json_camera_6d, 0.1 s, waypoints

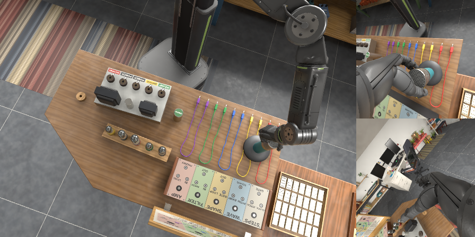R -510 -436 637, 50 86 5, -85 49 17, 81, tips 13 -10 103, 18 89 104, 3 90 105, -11 90 102, -24 88 86. L 348 89 881, 19 62 76, 51 60 -62, 54, tips 13 -3 104, 20 -70 106, 5 -70 105, -8 -35 47, -18 -35 42. Base. Camera 1821, 7 -27 -96
{"right": {"position": [-0.510, -0.436, 0.637], "rotation": [-0.124, 0.131, -0.984, -0.854, 0.490, 0.173], "gripper": 0.081, "thumb": [0.013, -0.010, 0.103], "index": [0.018, 0.089, 0.104], "middle": [0.003, 0.090, 0.105], "ring": [-0.011, 0.090, 0.102], "little": [-0.024, 0.088, 0.086]}, "left": {"position": [0.348, 0.089, 0.881], "rotation": [0.840, -0.503, 0.204, 0.508, 0.599, -0.618], "gripper": 0.054, "thumb": [0.013, -0.003, 0.104], "index": [0.020, -0.070, 0.106], "middle": [0.005, -0.070, 0.105], "ring": [-0.008, -0.035, 0.047], "little": [-0.018, -0.035, 0.042]}, "base": [0.000, 0.000, 0.000]}

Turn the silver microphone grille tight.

{"right": {"position": [-0.510, -0.436, 0.637], "rotation": [-0.124, 0.129, -0.984, -0.854, 0.491, 0.172], "gripper": 0.081, "thumb": [0.013, -0.010, 0.103], "index": [0.018, 0.089, 0.104], "middle": [0.003, 0.090, 0.105], "ring": [-0.011, 0.090, 0.102], "little": [-0.024, 0.088, 0.086]}, "left": {"position": [0.347, 0.090, 0.881], "rotation": [0.479, -0.836, 0.270, 0.805, 0.296, -0.513], "gripper": 0.067, "thumb": [0.012, 0.004, 0.104], "index": [0.020, -0.078, 0.106], "middle": [0.005, -0.079, 0.105], "ring": [-0.008, -0.034, 0.048], "little": [-0.018, -0.034, 0.043]}, "base": [0.000, 0.000, 0.000]}
